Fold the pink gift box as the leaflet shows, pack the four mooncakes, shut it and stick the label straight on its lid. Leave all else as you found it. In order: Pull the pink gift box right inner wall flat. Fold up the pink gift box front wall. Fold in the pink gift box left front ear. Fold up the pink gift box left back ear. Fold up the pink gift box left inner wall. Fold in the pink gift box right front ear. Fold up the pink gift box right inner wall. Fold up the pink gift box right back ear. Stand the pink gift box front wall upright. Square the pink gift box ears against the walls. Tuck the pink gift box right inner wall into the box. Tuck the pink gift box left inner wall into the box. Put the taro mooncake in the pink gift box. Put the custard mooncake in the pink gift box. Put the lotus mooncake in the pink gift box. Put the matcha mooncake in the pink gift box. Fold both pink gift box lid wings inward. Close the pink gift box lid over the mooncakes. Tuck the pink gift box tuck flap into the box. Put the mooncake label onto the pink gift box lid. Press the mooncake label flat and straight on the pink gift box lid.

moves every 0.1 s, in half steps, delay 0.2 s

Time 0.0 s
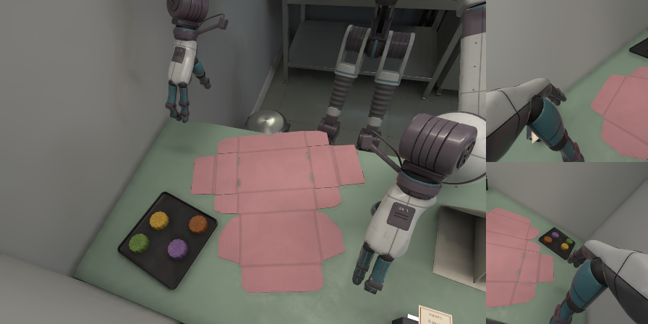C555 R447645408500600500455500411119t521486652i530630654m506630655e461518521 L546655296500600500546500589119t521513652i530370654m506370654e637670366

hold
Lt500502500i500497499m500499500
Lt500510496i500488494m500493496
Lt499519490i500479486m500483489
Lt501523485i500475480m500480486
Lt499520484m500481485
Lt500512489i500492491m500490491
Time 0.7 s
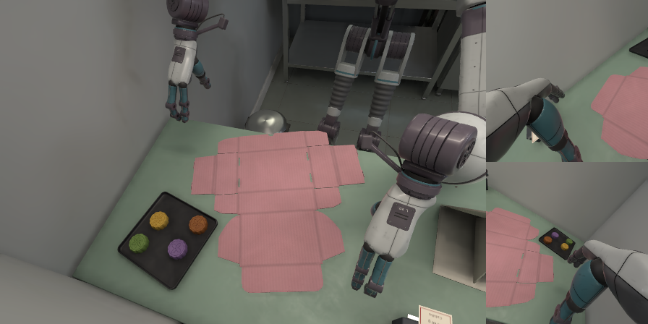C555 R447645408500600500455500411119t521486652i530630654m506630655e461518521 L546655296500600500546500589119t521528645i530355646m506358647e637670366

Lt497506494i500496496m500491492
Lt499502497m500495495
Lt501501498i500498498
Rt500498500i500503499m500501500
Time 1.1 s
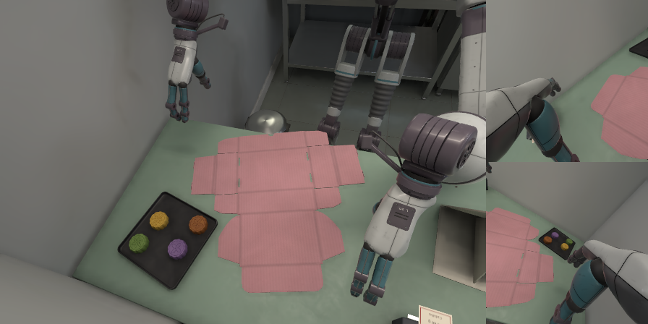C555 R447645408500600500455500411119t521486652i530630654m506630655e461518521 L546655296500600500546500589119t520544631i530341632m506341633e637670366

Rt500490496i500512494m500507496
Rt499481490i500521487m500515490
Rt502476483i500524481m500525482
Rt501480484i500519482m500522482
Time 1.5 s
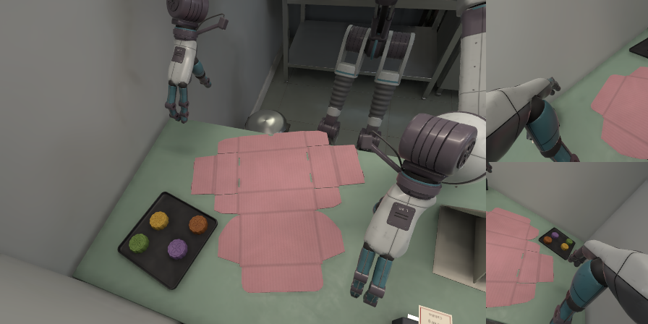C555 R447644408500600500455500411119t521480649i530636651m506635652e461518521 L546655296500600500546500589119t521545630i530340630m506340631e637670366

Rt499488488
Rt499495494
Rm500502498
hold
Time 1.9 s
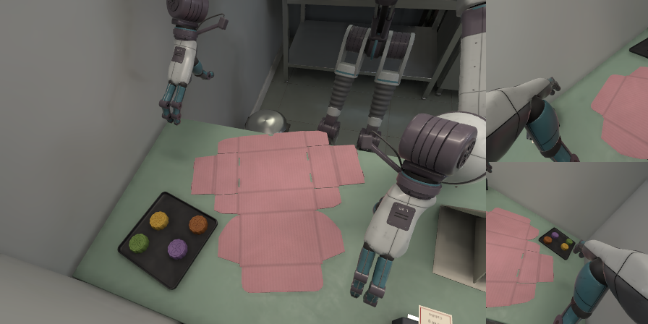C555 R447644408500600500455500411119t521456631i530659631m506659633e461518521 L546655296500600500546500589119t521545630i530340630m506340631e637670366

L499498501
L494494503499500501500
L486484506496500502500e500488492
L476472510494502503500e502480483
L466460518493502504500e502470477
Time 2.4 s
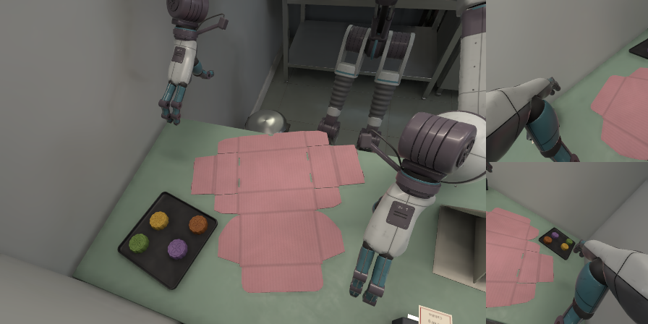C555 R447645408500600500455500411119t521456630i530660631m506660631e461518521 L546654296499600500546501589119t521545630i530340630m506340631e637670366

L460454525490504504500e501466476
L453446529489504506500e501458470
L447444538489504506500e502452469
L446442545489504506500e502444466
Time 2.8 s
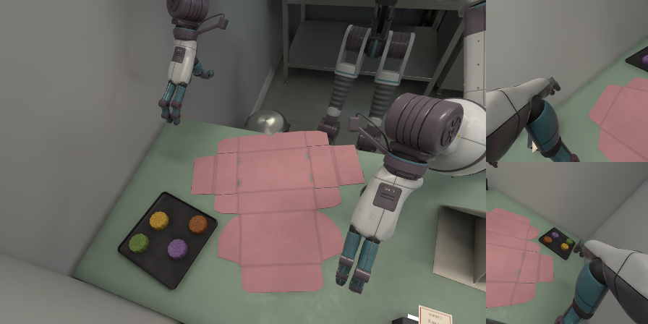C555 R447644408500600500455500411119t521456630i530660631m506660631e461518521 L538645300497600493548508588119t521545630i530340630m506340631e637664362

L446442551489506509500e506438464
L445450558490506507500e509434464
L449454562490506507500e509428464
L454460566490506507500e512424464
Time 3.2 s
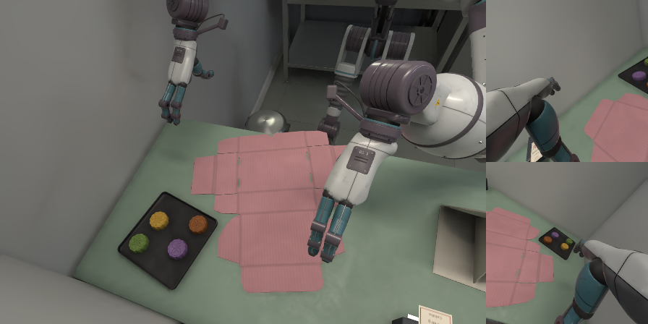C555 R447645408500600500455500411119t521456630i530660631m506660631e461518520 L527634309492598485550517585119t521545630i530340630m506340631e638653355

L461474567493506507500e518422467
L468484566494506506500e518418470
L478492564e521416473
L487506563500504503500e522418477
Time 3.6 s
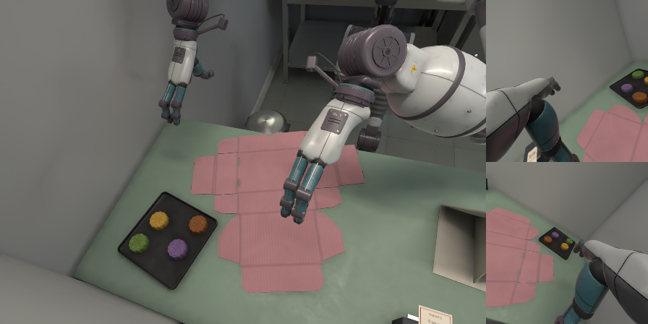C555 R447645408500600500455500411119t521456630i530660631m506660631e461518520 L517627323488597478552526582119t521545630i530340630m506340631e640637348

L496512557500502503500e526418481
L507520548501500501500e528420485
L514524541503498500500e529422487
L522530535504498498500e528426491
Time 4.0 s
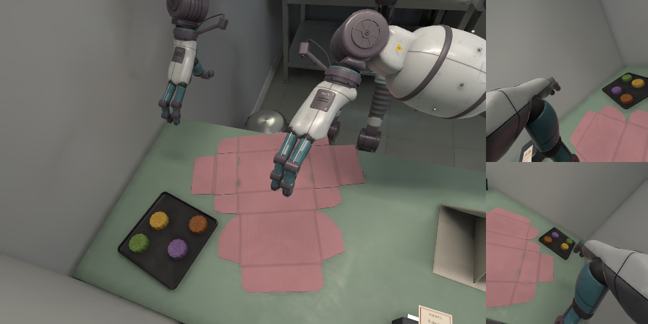C555 R447645408500600500455500411119t521456630i530660631m506660631e461518520 L515628335486596475553528580119t521545630i530340630m506340631e644620343

L528532529507496498500e528432494
L530530523507494498500e528436496
L533530518507494498500e525442499
L534526513506494497500e524448501
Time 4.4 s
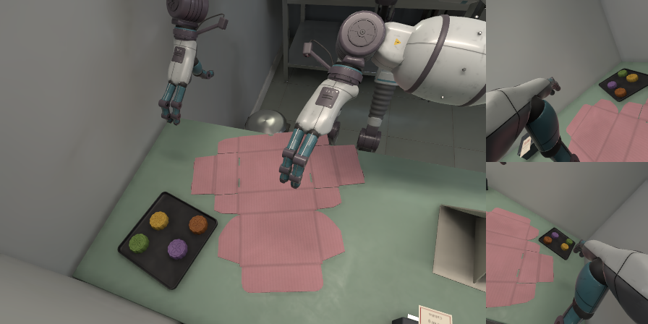C555 R447645408500600500455500411119t521456630i530660631m506660631e461518521 L520634342487597477551526582119t521545630i530340630m506340631e650605341

L533528512506494497500e521456501
L528522508504494498500e517462502
L524518506504494498500e511470503
L518512504504496498500e509476503
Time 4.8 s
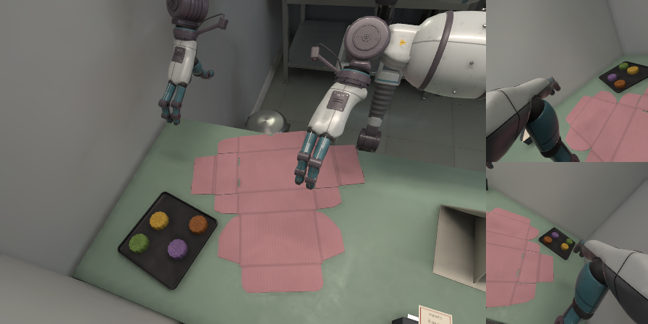C555 R447645408500600500455500411119t521456630i530660631m506660631e461518521 L527640345489597480547523585119t521545630i530340630m506340631e655594341

L513510501e510486501
L506504500501498499500e506492500
L503500500
hold
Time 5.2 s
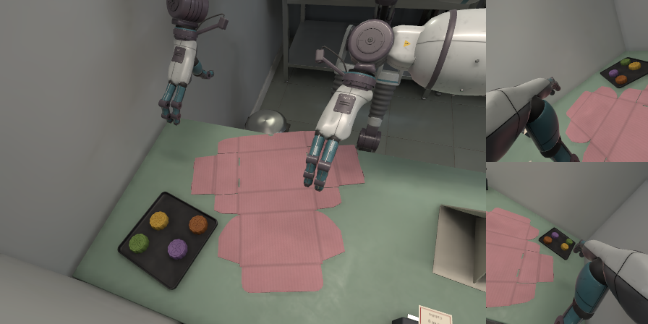C555 R447645408500600500455500411119t521456630i530660631m506660631e461518521 L530643346490598481545521587119t521545630i530340630m506340631e658589341

hold
hold
B499501501
B494506503
B487513507
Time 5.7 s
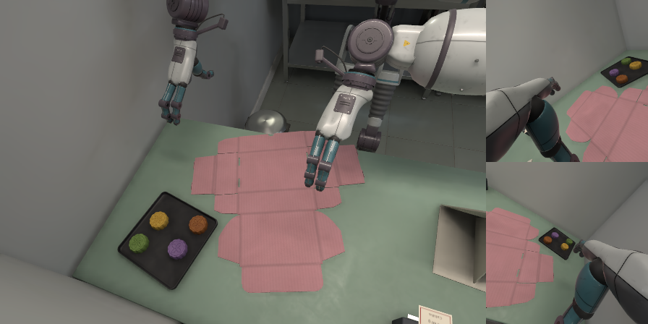C555 R447645408500600500455500411119t521456630i530660631m506660631e461518521 L530643346491598481544521587119t521545630i530340630m506340631e658589341

B479520511
B473526515
B468531517
B464533519
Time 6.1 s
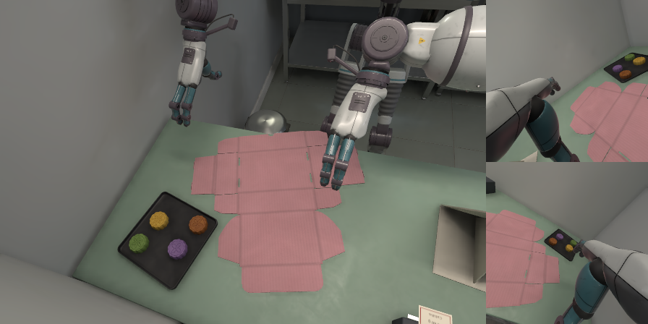C555 R456645406501600500457500410119t521456630i530660631m506660631e467518520 L541643346492598481543520588119t521545630i530340630m506340631e667589344

B463534519
B464534519
B467532518
B470528516
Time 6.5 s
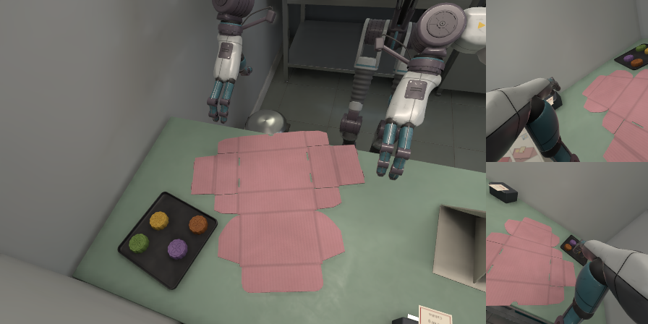C555 R482644406500600500462500407119t521456630i530660631m506660631e485518519 L569643350492598481538521590119t521545630i530340630m506340631e693589354

B476523513
B482517510
B490510506
hold
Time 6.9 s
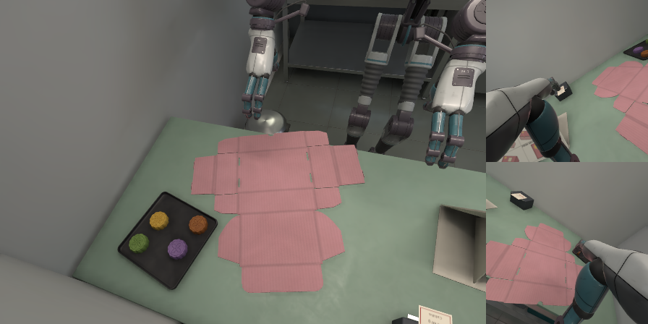C555 R502644406500600500466500406119t521456630i530660631m506660631e500518520 L592642355493598480534521592119t521545630i530340630m506340631e717589364

hold
hold
hold
hold
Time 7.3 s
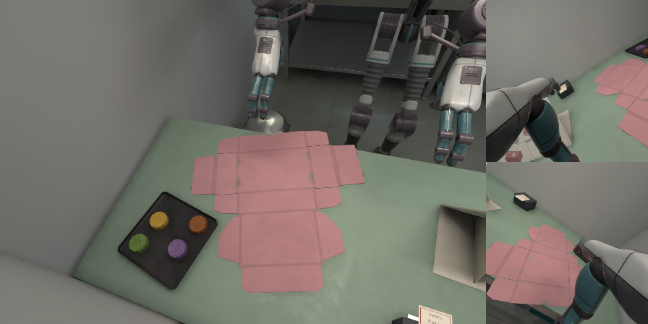C555 R504644406500600500467500406119t521456630i530660631m506660631e503518520 L594643355493598480533521592119t521545630i530340630m506340631e722589367

hold
hold
hold
hold
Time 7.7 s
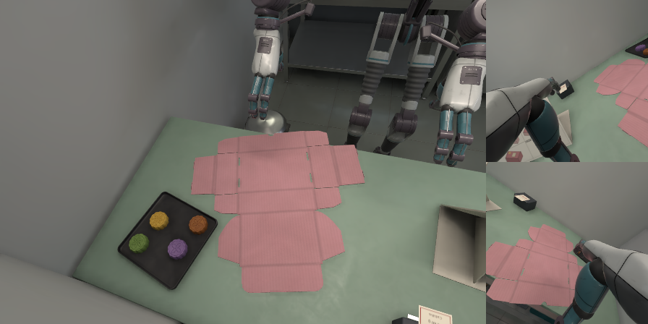C555 R504644406500600500467500406119t521456630i530660631m506660631e503518520 L594643355493598480533521592119t521545630i530340630m506340631e721589367

hold
hold
R501512502e480532514 L501512502e499568496
R500532500502500499500e455582534 L500534500502500499500e495658494
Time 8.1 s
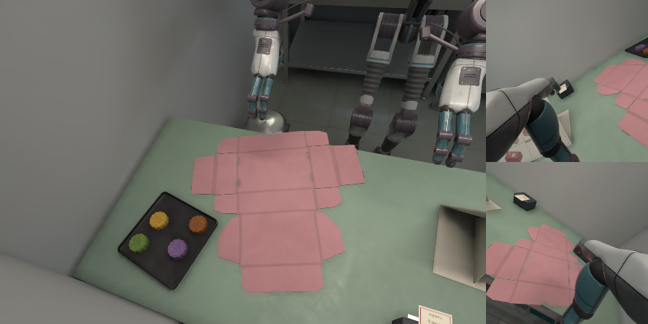C555 R504645406500600500467500406119t521456630i530660631m506660631e503518520 L594643355493598480533521592119t521545630i530340630m506340631e721589367

R498554501e441622545 L500558500e487718497
R496558498e443634547 L497558497e478722508
R499550498e450632543 L499552498e468708518
R501540502e459624538 L500542500497500500500e458690524
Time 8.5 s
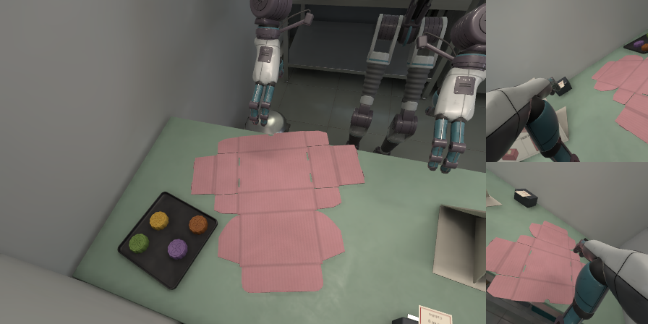C555 R504652406501600501467501406119t521456630i530660631m506660631e496533525 L594651355493598482533519592119t521545630i530340630m506340631e720615366

R503526503e468612536 L501528502e450668528
R501510502498500501500e475592533 L500510500e447636530
Re485552520 L500500500e461580521
R499498498 Le482530509
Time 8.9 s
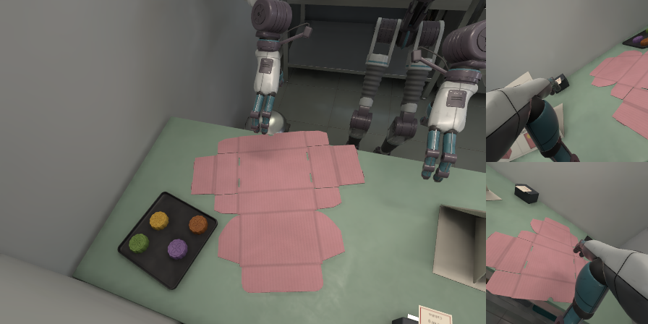C555 R504660406501600500467501406119t521456630i530660631m506660631e487559534 L594658355493598482533519592119t521545630i530340630m506340631e713655371

L500498500497500500500
L502502499497500500500
hold
E509490
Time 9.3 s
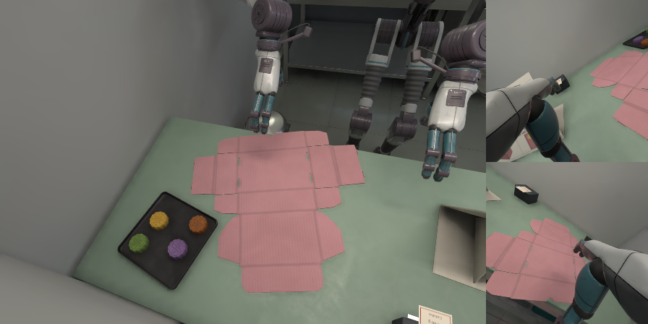C555 R504659406500600500467500406119t521456630i530660631m506660631e485565536 L594658355493598481533520592119t521545630i530340630m506340631e708665373

E524474
E535462
E531467
hold
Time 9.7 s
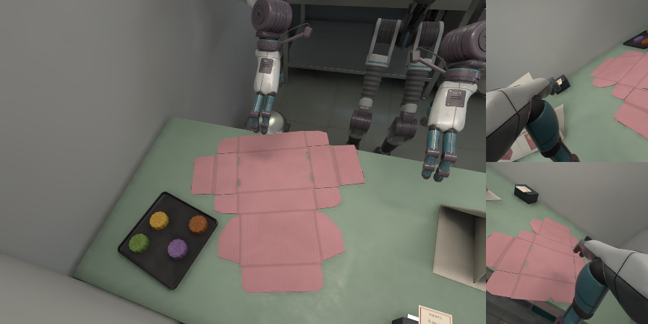C555 R504660406500600500467500406119t521456630i530660631m506660631e485565536 L594658355493598480533521592119t521545630i530340630m506340631e708665373

hold
hold
hold
hold
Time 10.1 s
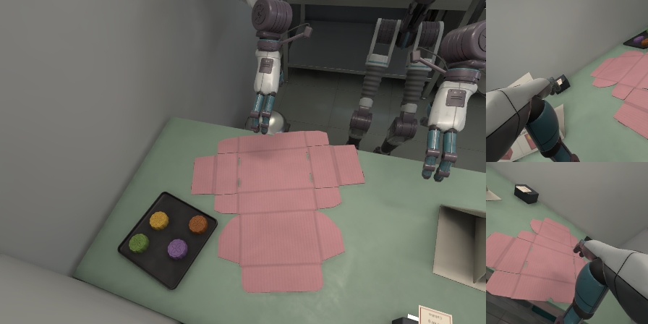C555 R504660406500600500467500406119t521456630i530660631m506660631e485565536 L594658355493598480533521592119t521545630i530340630m506340631e708665373

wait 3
R496500500
R488498500500502500500
R481496500498504501500e496512509
R475494501e495518515
R469494502498504501500e495520519
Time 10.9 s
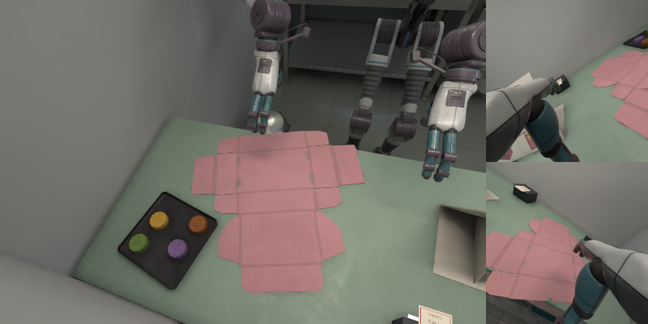C555 R502659406500600500466500406119t521456630i530660631m506660631e485565536 L594658355493598480533521592119t521545630i530340630m506340631e708665373

R463492504497504502500e496522521
R457492503497504502500e495526522
R453492503497506502500e495528522
R449494505498506501500e495532522
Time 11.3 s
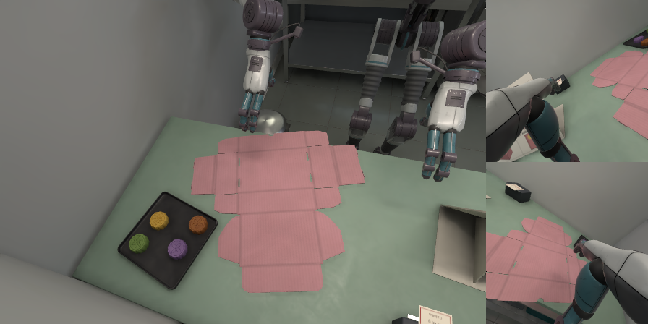C555 R495658406499600498464497407119t521456630i530660631m506660631e484570540 L594658355493598480533521592119t521545630i530340630m506340631e708665373

R445494505497506502500e494538525
R443494506497506502500e494540525
R441496507496506500500e494544520
R440500506497506499500e492550521
